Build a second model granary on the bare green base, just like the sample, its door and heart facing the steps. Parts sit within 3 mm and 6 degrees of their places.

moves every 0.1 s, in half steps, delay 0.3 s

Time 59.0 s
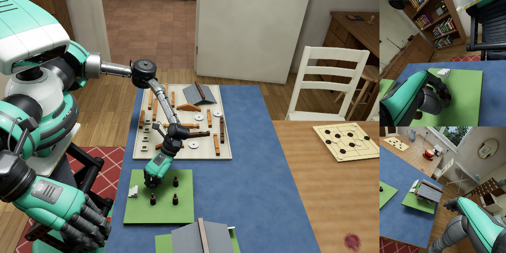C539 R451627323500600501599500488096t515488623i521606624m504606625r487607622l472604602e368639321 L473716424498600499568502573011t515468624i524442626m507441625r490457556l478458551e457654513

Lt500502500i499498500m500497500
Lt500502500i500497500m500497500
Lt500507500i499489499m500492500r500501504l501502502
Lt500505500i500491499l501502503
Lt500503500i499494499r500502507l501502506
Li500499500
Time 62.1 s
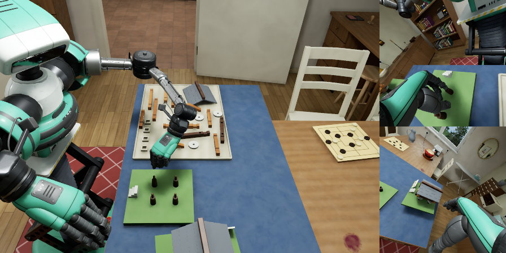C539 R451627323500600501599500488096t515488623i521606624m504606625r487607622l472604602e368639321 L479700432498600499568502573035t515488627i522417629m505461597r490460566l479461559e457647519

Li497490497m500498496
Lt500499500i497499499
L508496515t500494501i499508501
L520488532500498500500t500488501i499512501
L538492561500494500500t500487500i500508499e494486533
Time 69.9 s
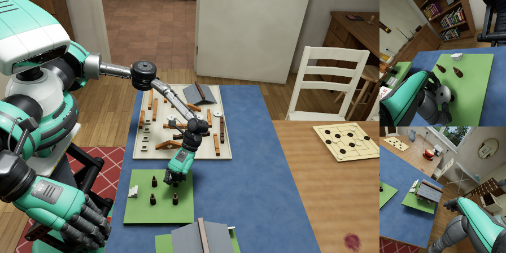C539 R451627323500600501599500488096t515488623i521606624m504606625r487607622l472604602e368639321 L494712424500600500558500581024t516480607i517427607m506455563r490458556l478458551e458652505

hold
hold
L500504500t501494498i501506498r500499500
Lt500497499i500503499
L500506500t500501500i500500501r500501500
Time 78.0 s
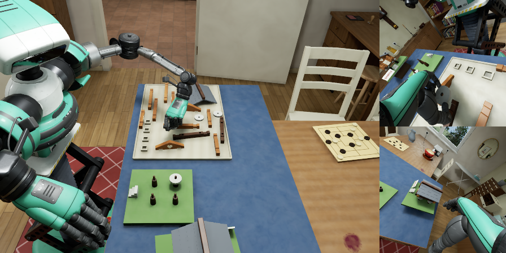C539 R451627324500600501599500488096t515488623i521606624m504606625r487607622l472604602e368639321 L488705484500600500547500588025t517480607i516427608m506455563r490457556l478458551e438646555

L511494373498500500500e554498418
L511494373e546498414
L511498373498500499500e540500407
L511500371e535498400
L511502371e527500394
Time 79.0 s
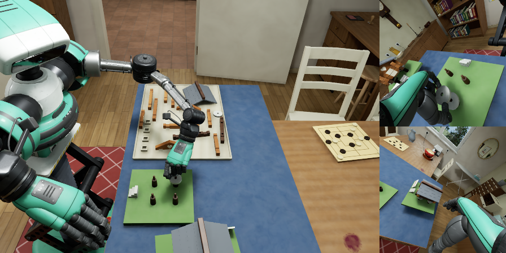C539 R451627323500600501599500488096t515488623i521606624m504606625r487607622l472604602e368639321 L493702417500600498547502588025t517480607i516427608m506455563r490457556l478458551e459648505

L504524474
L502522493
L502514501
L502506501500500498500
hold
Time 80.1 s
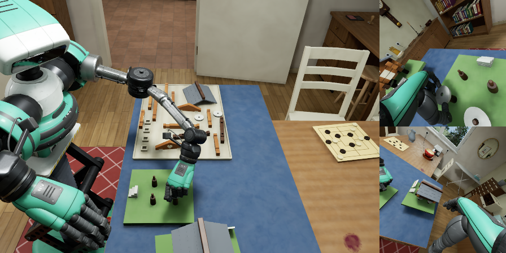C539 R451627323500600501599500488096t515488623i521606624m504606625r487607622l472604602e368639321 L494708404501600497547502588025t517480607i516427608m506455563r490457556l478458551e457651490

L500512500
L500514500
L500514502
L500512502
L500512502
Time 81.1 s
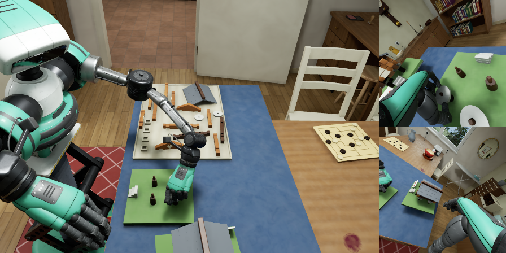C539 R451627323500600501599500488096t515488623i521606624m504606625r487607622l472604602e368639321 L494713404501600497547502588025t517480607i516427608m506455563r490457556l478458551e456654489

hold
L500504500500500502500t499497500i500504499
Lt501500500i500501500
Lt500501500i500499500
Lt499502500i500498500
L500502500t499503501i500498500
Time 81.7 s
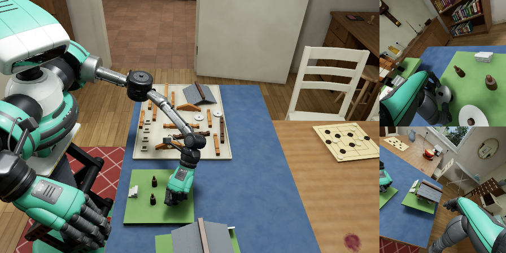C539 R451627323500600501599500488096t515488623i521606624m504606625r487607622l472604602e368639321 L494714404500600497547503588025t516480607i516427608m506455563r490457556l478458551e456654488

L500498500t499500500i500501500
L500484500t499504503i499496501m500500501
L501470504t500503502i499496502m500501505r500501502l500501501
L504450524500494500500t500503501m500501506r500502506l501502505
L509436551500486500500m500500506r500502504l500502504e517456576
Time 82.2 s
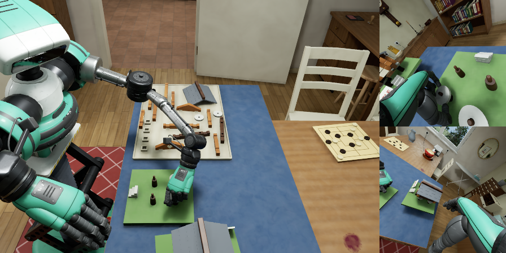C539 R451627323500600501599500488096t515488623i521606624m504606625r487607622l472604602e368639321 L494714404500600497547503588029t516483607i516425608m506455563r490457556l478458551e456654488

L516444587500478500500m500500506r500502507e512456611
L521462614500470500500m500501505l501502503e501466628
L522482627500466502500m500501504r500501505e488478631
L522492628500466502500e477482621
L522500627502466501500l500500501e466486612
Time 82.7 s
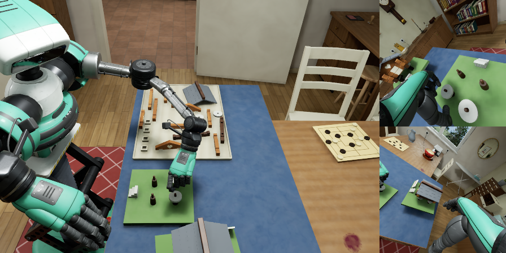C539 R451627323500600501599500488096t515488623i521606624m504606625r487607622l472604602e368639321 L496701414501600497539502592033t516486608i515421610m506455570r490459561l478461555e459647503

L522502627502466501500l500499501e462488601
L522508627500468502500e455492592
L522514628500468502500l500499501e451494585
L522516628502466501500e451496574
L522520627502466501500l500500501e449498567
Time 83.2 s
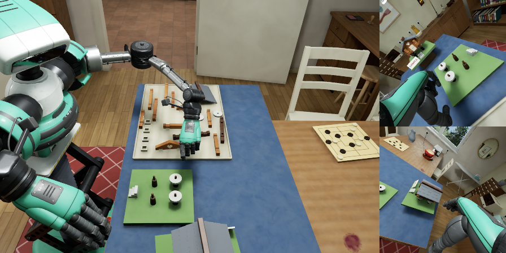C539 R451627323500600501599500488096t515488623i521606624m504606625r487607622l472604602e368639321 L503698451501600498505502600033t516486608i515421610m506456574r490460566l479462558e450643540

L521522625500468502500l500500501e447498559
L521524625500468500500e447500553
L521526625502466500500e450500546
L521530625502466501500e457502536
L523532624500468502500e464502528
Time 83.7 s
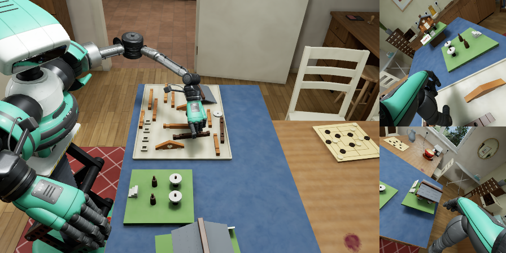C539 R451626323500600501599500488096t515488623i521606624m504606625r487607622l472604602e368639321 L509703484501600499475502597033t516486608i515421610m506456574r490460566l479461559e436643557

L523538622500468500500
L518544613502470500500
L516542597502474500500
L514544571500482500500
L508542548500488500500
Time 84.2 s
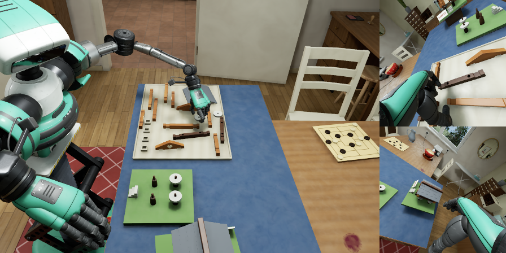C539 R451627323500600501599500488096t515488623i521606624m504606625r487607622l472604602e368639321 L514710514500600499450501586033t516486608i515421610m506456574r490460566l479461560e428644564

L504534524
L502522508502498500500
L500512500
hold
hold
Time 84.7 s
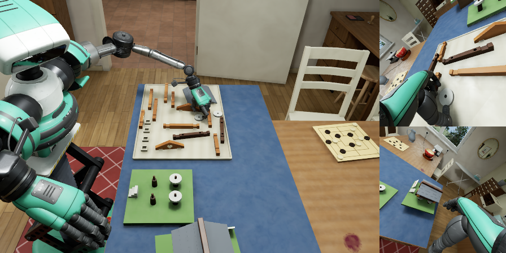C539 R451627324500600501599500488096t515488623i521606624m504606625r487607622l472604602e368639321 L517721531500600499437501578033t516486608i515421610m506456574r490460566l479461560e426648565

hold
L502512500
L502520500
L502522500
L502518500
L500512500
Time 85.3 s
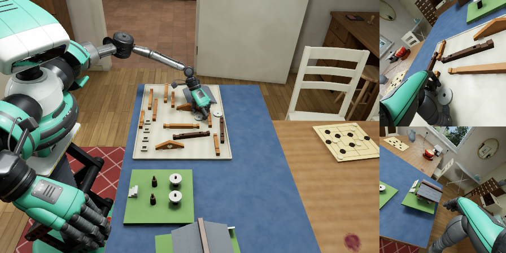C539 R451627323500600501599500488096t515488623i521606624m504606625r487607622l472604602e368639321 L518723531500600500437500578033t516486608i515421610m506456574r490460566l479461560e427649564

L498512500i500499500
hold
L498510500500500502500
Lt501497499i501502499
Lt501492499i501508499
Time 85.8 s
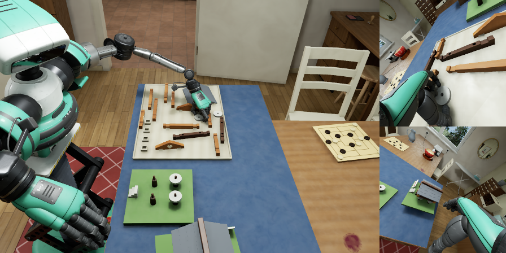C539 R451627323500600501599500488096t515488623i521606624m504606625r487607622l472604602e368639321 L518725531501600500437501577032t515486608i516421609m506456574r490460566l479461560e427650564

L498510500t502488498i502512499
Li501512500
Lt500500499i500501499
Lt499498499i500503498m500500498r500499498l500499498
Lt500495498i501505497m500500497r500500497l501500497
Lm500500497
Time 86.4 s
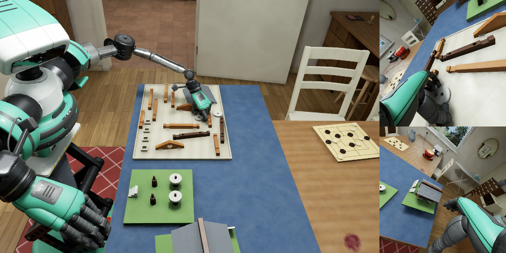C539 R451627323500600501599500488096t515488623i521606624m504606625r487607622l472604602e368639321 L518725531501600500437501577026t517481607i516426608m506456574r490460566l479461560e427650563

L498502500t501494499i501506499m500500497r500500497l501499497
L498486500m500500497r500500497l501500497
L500470500m500500497
L500468500t500494499m500500497r500500497l500500498e494478508
L500478500
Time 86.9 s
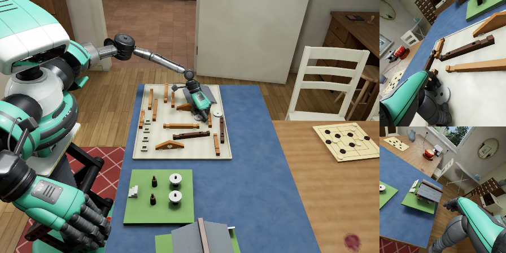C539 R451627323500600501599500488096t515488623i521606624m504606625r487607622l472604602e368639321 L518724531500600500437500577025t516481607i517426607m506456569r491460562l479460555e427649564

L500490500m500500497r499500497l500500498
hold
Lm500500497r499499498l500499498
hold
L500500498
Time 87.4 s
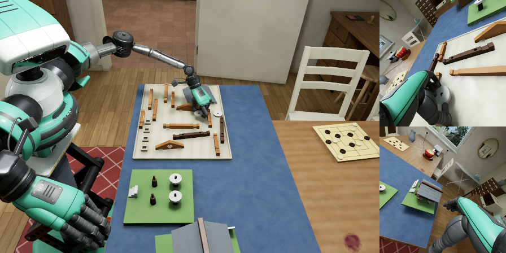C539 R451626323500600501599500488096t515488623i521606624m504606625r487607622l472604602e368639321 L518719531500600500437500577025t516481607i517426607m506456565r490460558l479461553e426647565

L497484486m500499499r500498499l500499499
L490468468
L477458436
L468460405
L462464384
L460472376e507482496
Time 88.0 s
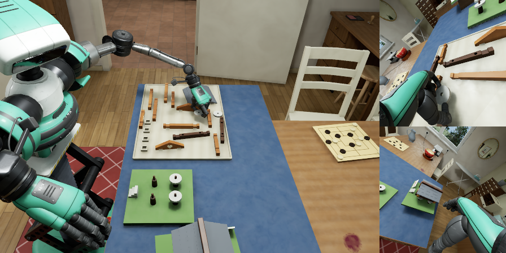C539 R451627324500600501599500488096t515488623i521606624m504606625r487607622l472604602e368639321 L516714526500600500437500577026t516481607i517426607m506455563r490458556l478459551e424645566

L457478373e518482489
L457480373
L457486373
L457488373
L457490373e550488461
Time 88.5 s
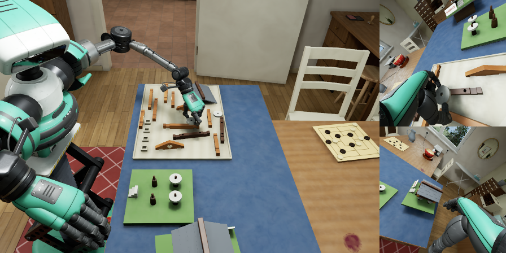C539 R451626323500600501599500488096t515488623i521606624m504606625r487607622l472604602e368639321 L507706499501600500437500578026t516481607i517426607m506455563r490458556l478459551e425642566

L457492373e556488451
L457494373e559494440
L457496371e559494433
L457496371e560494421
L457498373e556498413
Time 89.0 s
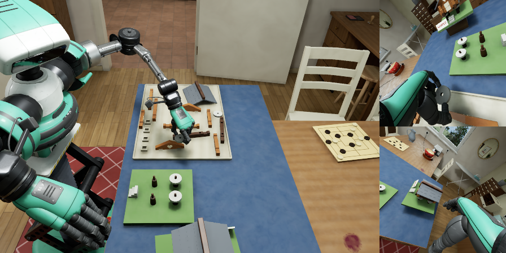C539 R451627324500600501599500488096t515488623i521606624m504606625r487607622l472604602e368639321 L495703465500600500437500578026t516481607i517426607m506455563r490458556l478459551e438640556

L457500371498500499500e552502402
L457506373e544504398
L459510378e536506396
L464512390e525508397
L470518413e514510418
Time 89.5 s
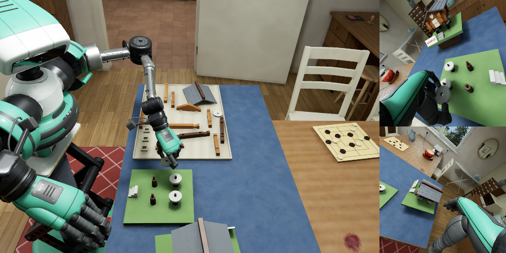C539 R451627323500600501599500488096t515488623i521606624m504606625r487607622l472604602e368639321 L482702428500600499437500578026t516481607i517426607m506455563r490458556l478459551e455641528

L478524439
L491524471
L496522493
L500512502
L500506502
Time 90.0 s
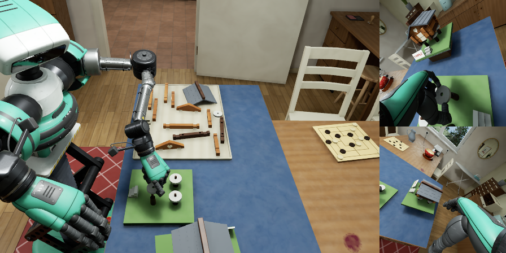C539 R451627323500600501599500488096t515488623i521606624m504606625r487607622l472604602e368639321 L474706404500600499437500578026t516481607i517426607m506455563r490458556l478459551e459644508

hold
hold
L498504500
hold
L498508500500500502500t502494499r500499500
L498510500
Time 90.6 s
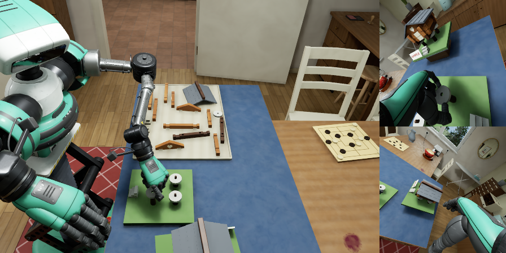C539 R451627323500600501599500488096t515488623i521606624m504606625r487607622l472604602e368639321 L474708404500600499437501578026t516481607i517426607m506455563r490458556l478459551e459645508

L498512500
L500512500
L500514500
L500512500
L500512500
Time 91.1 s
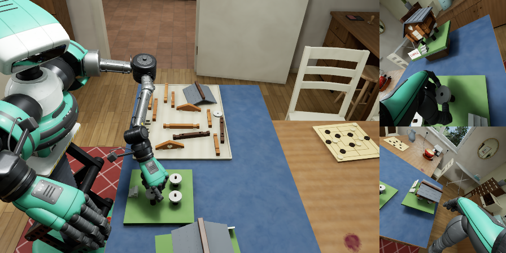C539 R451627323500600501599500488096t515488623i521606624m504606625r487607622l472604602e368639321 L474710404499600499437500578026t517481607i517426607m506455563r490457556l478459551e459646508

L500512500
L498512500
L498512500
L500510500
hold
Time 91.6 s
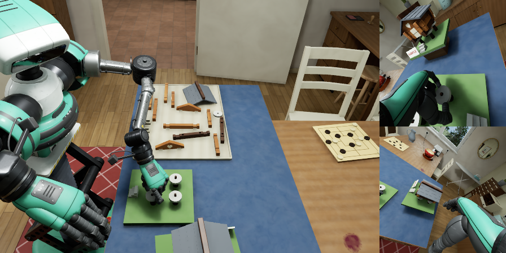C539 R451627323500600501599500488096t515488623i521606624m504606625r487607622l472604602e368639321 L474713404499600499437500578026t517481607i517426607m506455563r490457556l478459551e459648508

hold
hold
L500504500t500497499i500503499
Lt500500499i500501500
Lt500501500i500499500
Lt500502501i500498500
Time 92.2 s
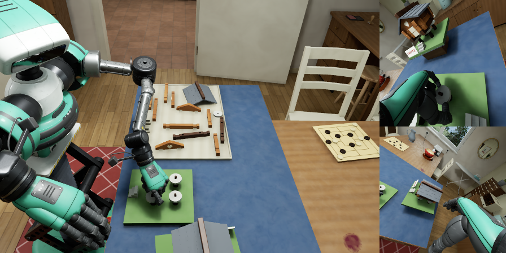C539 R451627323500600501599500488096t515488623i521606624m504606625r487607622l472604602e368639321 L474714404499600499437500578026t517481607i517426607m506455563r490457556l478459551e459649508

L500502500t500503501i500498500
L500498500t500503502i500497500
L500484500t499504504i499496504m500501504r500502503l500500502
L502468508502496500500t498503503m500501506r500503504l500501503
L515454535502484500500m500500506r500502506l501502506e501464529
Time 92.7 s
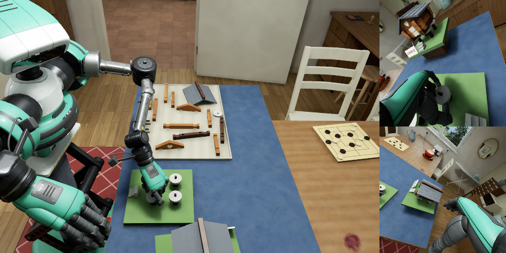C539 R451627323500600501599500488096t515488623i521606624m504606625r487607622l472604602e368639321 L474714404499600499437500578030t517484607i516423607m506455563r490457556l478459551e459649508

L531450566500470500500m500500506r500500504l500501504e497460554
L547460595500456500500m500500506r500500503e491468570
L555474612500446500500r500500502l500500502e486478574
L559482619500442500500r500500502e480484577
L560490621500442500500r500500502e477488572
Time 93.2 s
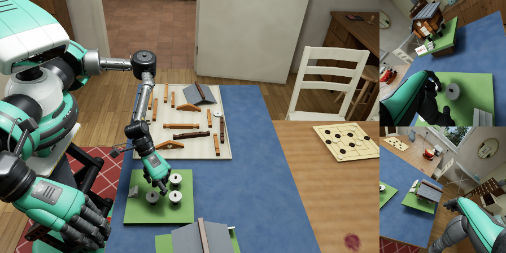C539 R451627323500600501599500488096t515488623i521606624m504606625r487607622l472604602e368639321 L477705411500600500429500570035t515487611i515420611m506456569r490459562l479460556e459643514

L560494621502442500500r500500502l500500502e475490564
L560498621502442501500e474492560
L560500623502442501500e475492550
L560504623502442500500l501501501e475494548
L560506623502442500500e477496539
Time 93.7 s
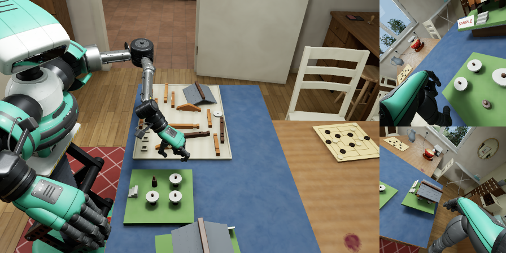C539 R451626323500600501599500488096t515488623i521606624m504606625r487607622l472604602e368639321 L494700444500600499402500522035t515487611i515420611m506456574r490460565l478460558e452640536

L558508622500442500500e479498532
L560508621500444500500e484498525
L560512621502444500500e488500518
L557514620502442500500e492504510
L557514620502442500500e495504505
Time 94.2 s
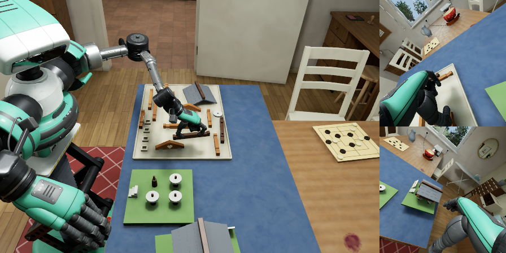C539 R451626323500600501599500488096t515488623i521606624m504606625r487607622l472604602e368639321 L508700473500600499403500475035t515487611i515420611m506456574r490460566l479461560e447640545

L557520620502444500500e501506498
L557524620502444500500e509506487
L559528617500444500500
L558532613500446500500
L552542607502450500500
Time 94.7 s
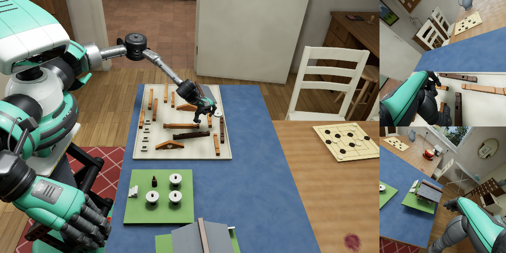C539 R451627323500600501599500488096t515488623i521606624m504606625r487607622l472604602e368639321 L526704508500600499432499426035t515487611i515420611m506456574r490460566l479461560e446642546

L546550593502456500500
L533554564501468498500
L519554534501482498500
L509542512
L502528501
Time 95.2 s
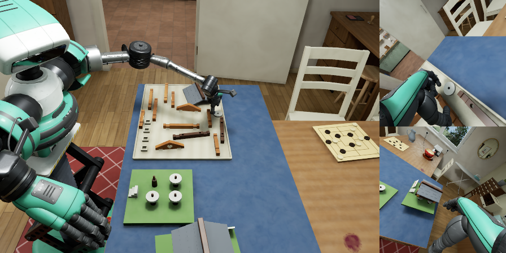C539 R451627324500600501599500488096t515488623i521606624m504606625r487607622l472604602e368639321 L539713534499600499469498405035t515487611i515420611m506456574r490460566l479461560e451648537

L500514500502500500500
hold
hold
hold
L502512500
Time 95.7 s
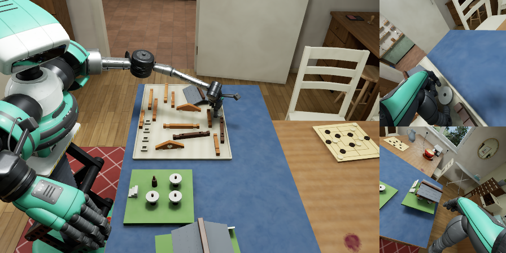C539 R451627323500600501599500488096t515488623i521606624m504606625r487607622l472604602e368639321 L541721539500600499477499403035t515487611i515420611m506456574r490460566l479461560e453653530

L504520499
L503522497
L502516500
L500514500
L500516500
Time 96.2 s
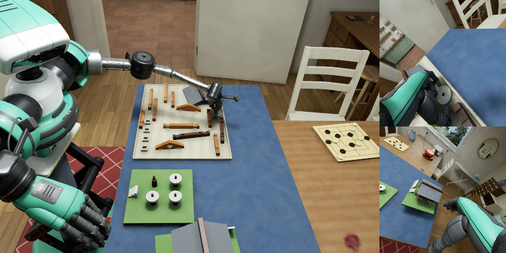C539 R451627323500600501599500488096t515488623i521606624m504606625r487607622l472604602e368639321 L541724539500600499477499403035t515487611i515420611m506456574r490460566l479461560e453654528

L500516500500502500500
Lt501495497i501506497
Lt502489497i502511497
Lt502489497i502512497
Lt502490499i501510500
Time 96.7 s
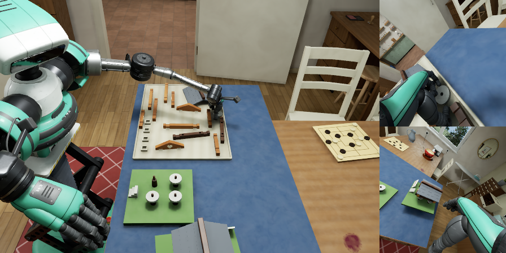C539 R450627323500600501599500488096t515488623i521606624m504606625r487607622l472604602e368639321 L541724539501600500476500403034t515487610i515419611m506456574r490460566l479461560e453655528

L500508500t500499499i500502499
Lt500497498i501504498m500500498r500500498l500499498
Lt499495498i501506497m500500497r500500497l501500497
Lm500500497
Lt500494499i501507499m500500497r500500497l501500497
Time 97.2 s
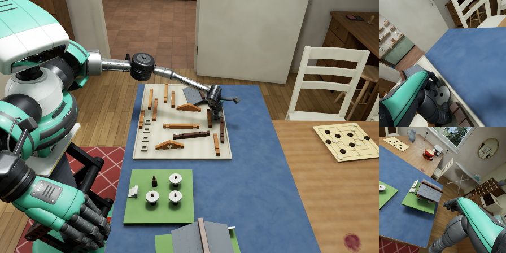C539 R451627323500600501599500488096t515488623i521606624m504606625r487607622l472604602e368639321 L542725539501600500476500403025t517481607i516426608m506456574r490460566l479461560e453655528

Lm500500497r500500497
L500494500
L500476500m500500497r500500497l500500498e500474516
L500466500
L500472500m500500497r500499497l500500498
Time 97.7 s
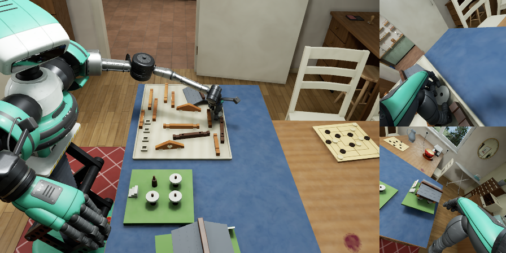C539 R451627323500600501599500488096t515488623i521606624m504606625r487607622l472604602e368639321 L541725539501600500476500403025t516481606i516426607m506456570r490460562l479461556e453655528

L500484500
L500494500m500500497l500499498
Lr499499498
hold
Lm500499499r499499499l500499499
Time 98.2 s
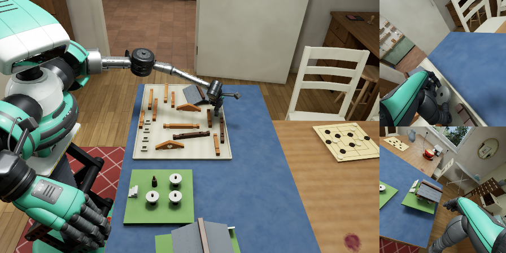C539 R451626323500600501599500488096t515488623i521606624m504606625r487607622l472604602e368639321 L541719539501600500476500403025t516481607i516426608m506456565r491459558l479461553e453651531

L496492493500502500500
L489476480500510500500
L477462456500522500500
L459458426500538500500
L442462403500550500500
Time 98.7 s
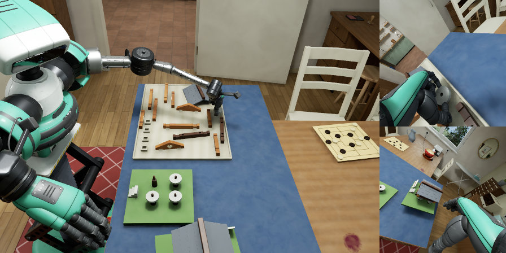C539 R451627323500600501599500488096t515488623i521606624m504606625r487607622l472604602e368639321 L540717537501600500473500404025t516481607i516426608m506455563r490458556l478459551e452649534

L436468393500558500500e468472553
L434476387500560500500e473474540
L434482385500560502500e482482525
L433484383500560502500e486486518
L433488383498562500500e492490510
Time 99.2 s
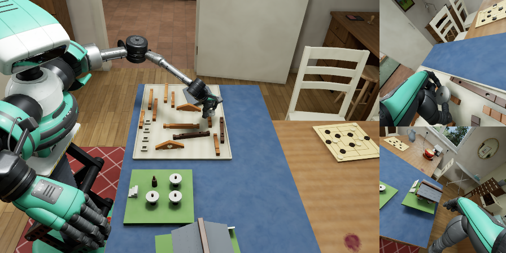C539 R451627323500600501599500488096t515488623i521606624m504606625r487607622l472604602e368639321 L526707512502600500434502425025t516481607i516426608m506455563r490458556l478459551e444643548

L433492383498562500500e499492502
L433494383500562500500e505492495
L433494381500562500500e510492489
L433494383498562500500e514496480
L433498383498562500500e517496477
